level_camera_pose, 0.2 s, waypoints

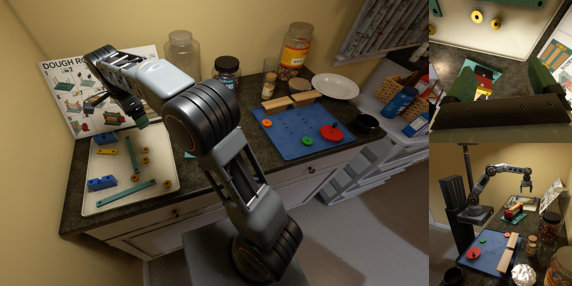R -260 423 454, 6 100 6, -69 0 73, 85. Base. Camera 602, 0 78 63, 100 0 0
R435606364506600506431500573085 B500500500

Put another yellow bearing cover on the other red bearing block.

R427606362506599508421500562085
